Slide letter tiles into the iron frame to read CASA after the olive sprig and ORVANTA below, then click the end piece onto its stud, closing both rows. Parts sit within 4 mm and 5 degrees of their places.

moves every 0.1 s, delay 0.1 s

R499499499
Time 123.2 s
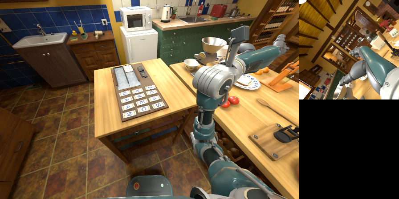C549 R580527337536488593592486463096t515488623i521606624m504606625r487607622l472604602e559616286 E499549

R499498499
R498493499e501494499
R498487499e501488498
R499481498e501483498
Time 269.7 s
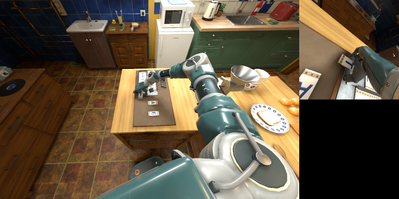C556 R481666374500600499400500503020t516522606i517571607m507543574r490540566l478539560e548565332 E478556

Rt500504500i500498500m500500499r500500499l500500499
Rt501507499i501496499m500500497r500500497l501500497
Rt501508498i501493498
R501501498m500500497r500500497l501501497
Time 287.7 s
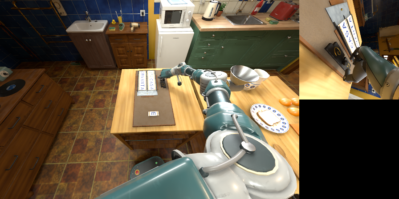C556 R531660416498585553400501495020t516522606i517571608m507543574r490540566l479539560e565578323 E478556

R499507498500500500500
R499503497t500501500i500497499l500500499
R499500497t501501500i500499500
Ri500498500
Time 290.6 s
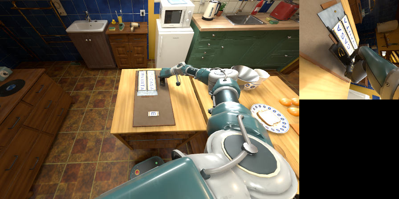C556 R528654413500585553400497506005t517532606i519561608m507543566r490540559l479539554e573573321 E478556

R478493477503525511500
R477493478504525510500
R477494477504526509500m500501498r500501498l500501499
R477495476503526506500
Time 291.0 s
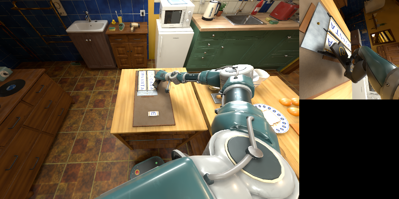C556 R520652405507583555409483537005t518532606i518561608m507543564r490540558l479540552e581566319 E478556

R478497475502527503500
R478499476501527500500m500501500r500502499l500501499
R477500477499527498500
R477501477497527496500e460507517
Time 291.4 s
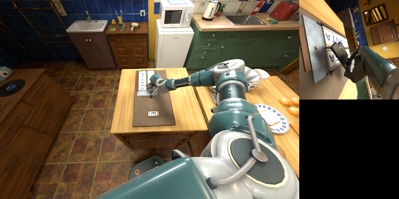C556 R511652394526582550435477572005t518532606i518561608m507545563r490542556l478542551e575564323 E478556

R477502478494527495500
R477503479492526495500
R477503478490525495500
R479503479490523496500
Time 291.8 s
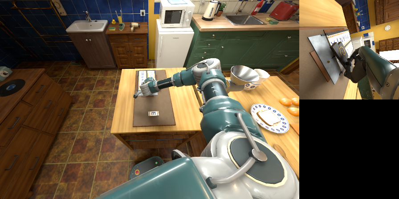C556 R503653384548584527467488594006t518532606i518561608m507545563r490543556l478542551e558568329 E478556

R481504482491521498500e462510504
R486506487493516499500
R491507492496509499500
R497507496498504500500
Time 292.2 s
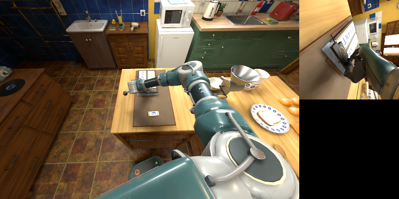C556 R496655376555584503493501600006t518532606i518561608m507545563r490543556l478542551e543572330 E478556

R499503498500501500500
R499499499
hold
hold
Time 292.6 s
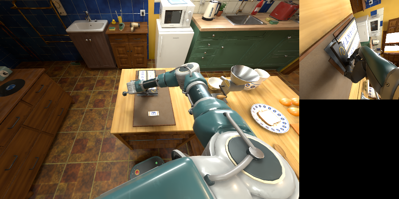C556 R496657375555584502495502600006t518532606i518561608m507545563r490543556l478542551e541573330 E478556

hold
hold
R500499500
hold
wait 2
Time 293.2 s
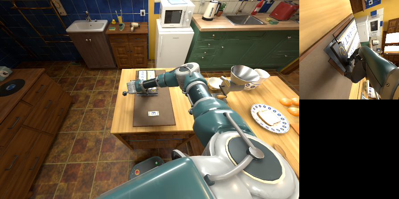C556 R496657376555584502495501600006t518532606i518561608m507545563r490543556l478542551e541573330 E478556

R500500499501499501500
R500501500501498501500
R500502500501497501500
R500503499502496501500
R500504498502497501500t501516492i504481488
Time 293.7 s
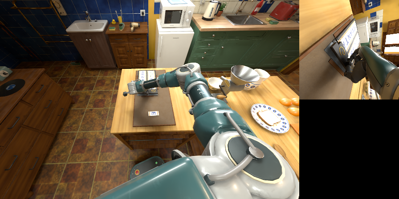C556 R496658377554584504492500600006t518532606i518561608m507545563r490543556l478542551e542574330 E478556

R499504499501498501500
R499504499
R500504499
hold
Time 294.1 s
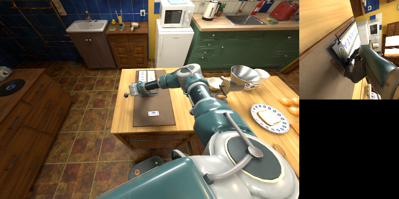C556 R496660377553585507489499599006t518532606i518561608m507545563r490543556l478542551e543575330 E478556

R499500498
hold
hold
R500502498
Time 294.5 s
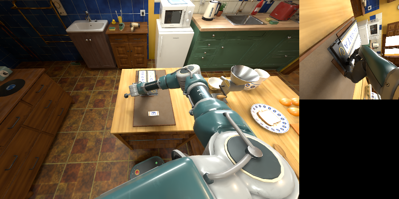C556 R496661377553585507489499599006t518532606i518561608m507545563r490543556l478542551e542575329 E478556

R500504498
R500506498500501500500
R500508498
R500509498
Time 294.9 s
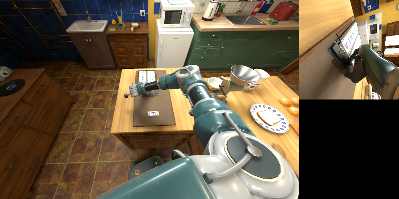C556 R496662377552585507490498599005t517533605i518561608m507545563r490543556l478542551e542576330 E478556

R500510498499501499500
R500510498
Rt503516492i503482490
R501507498
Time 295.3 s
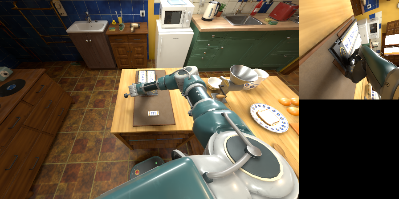C556 R496662378553585507491498600005t516533605i518560607m507545563r490543556l478542551e540577331 E478556

R501504498499499500500
R500501498
R500498498499498499500
R500496498e500493502
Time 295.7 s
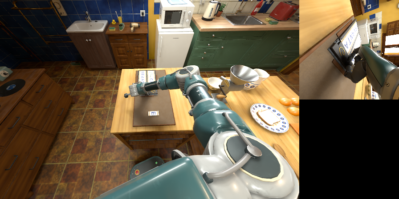C556 R496662378552585507490498600005t517533605i520560607m507545563r490543556l478542551e542576330 E478556

R499494498e499493502
R499495498500499500500
hold
hold
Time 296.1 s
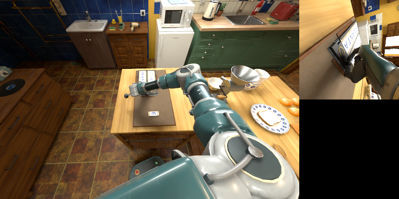C556 R496661376553585507488499599006t519532606i521561609m507545563r490543556l478542551e542574329 E478556

R499498498t500509496i500490495
R499499498t499500500i500499500
Rt500499500i500501500
Rt500498500i500501499
R500495499t500498499i500501499
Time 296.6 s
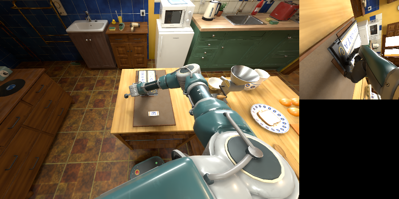C556 R496661377553585507488499599007t519531607i520563610m507545563r490543556l478542551e542575330 E478556

R500488499t500497500i500502499
R500478498t499491501i499509499m500499504r500500503l500499503
R502472496500500502500t498487501i497513499m500499506r500499504
R510474488500501510500t497485505i496516503m500500506r500498507l501498506
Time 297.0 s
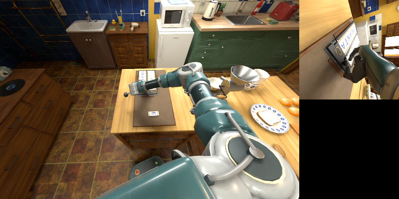C556 R496656377552585507488499599013t519527607i520566609m507545564r490543556l478542551e544572330 E478556

R518479479499501517500t497489505i496512506m500500506l500499503
R523486474499501522500t498493505m500499505r499500504l500500503e559488486
R523492472499501524500t498497503m500499504r500500502l500500502
R523494471499501525500r500500502
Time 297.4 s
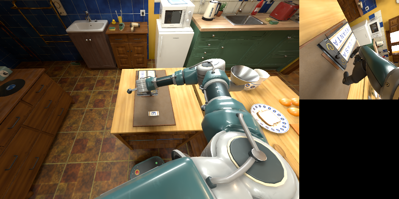C556 R501648371537593506489497599036t516513612i516582613m507544571r490541563l478540556e564566327 E478556

R523494471499501525500t500500501
R523494472499500525500t501500500r500500502l501500501
R523495472499500525500r500499501
R523494472500500524500
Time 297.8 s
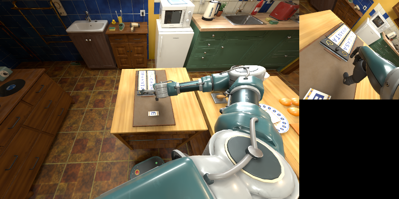C556 R510645358496600505492495600037t515511614i515583614m507543574r490541565l478540558e589564313 E478556

R522494472500500524500l500499501
R519495475500500522500
R516496479500500518500
R511498485500499513500
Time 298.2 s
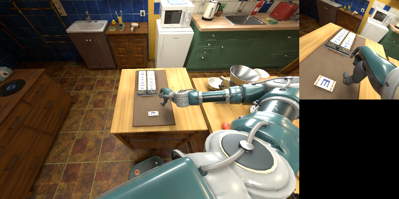C556 R519642347462592505495493600038t515511614i515583614m507544574r490540566l479539559e606559295 E478556

R507499490500499508500
hold
hold
hold
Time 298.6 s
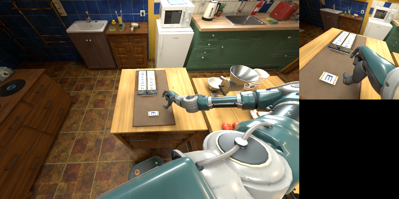C556 R522641342450586504495492600038t515511614i515583614m507544574r490540566l479539559e610556289 E478556

hold
hold
hold
hold
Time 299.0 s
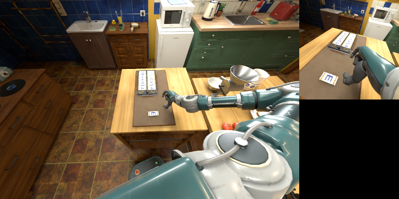C556 R522641342450586504495493600038t515511614i515583614m507544574r490540566l479539559e610556289 E478556

hold
hold
hold
hold
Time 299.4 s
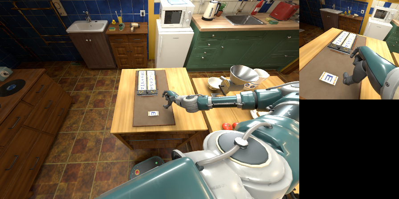C556 R522641342450586504495493600038t515511614i515583614m507543574r490540566l479539559e610556289 E478556

done
